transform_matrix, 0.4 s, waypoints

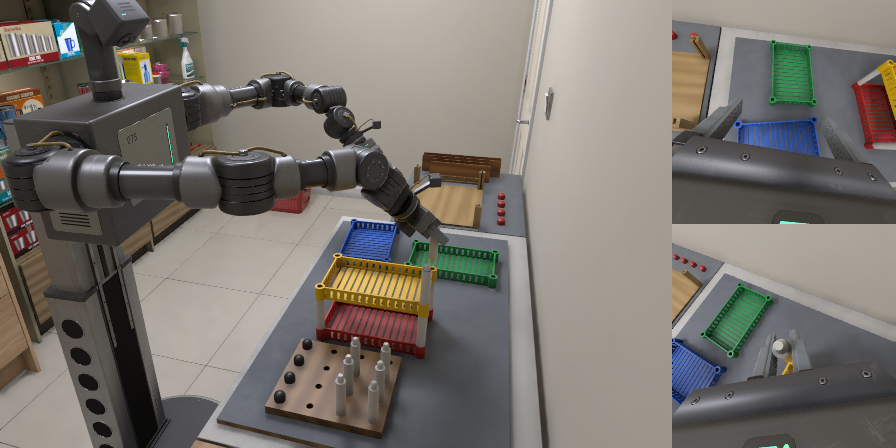R 785 63 237, 58 42 -70, 59 -81 0, 18. L 613 399 237, 68 -18 -71, -26 -97 0, 110. Base. Camera 788 -986 781, -20 87 -45, 98 22 -1
right matrix: 0.571 0.585 0.576 0.785 0.412 -0.811 0.416 0.063 0.710 0.000 -0.704 0.237; gripper: 0.018
left matrix: 0.684 -0.256 0.683 0.613 -0.182 -0.967 -0.180 0.399 0.707 -0.001 -0.708 0.237; gripper: 0.110
base: 0.000 0.000 0.000

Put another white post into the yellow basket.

right matrix: 0.574 0.585 0.573 0.786 0.418 -0.811 0.410 0.063 0.704 0.004 -0.710 0.221; gripper: 0.000
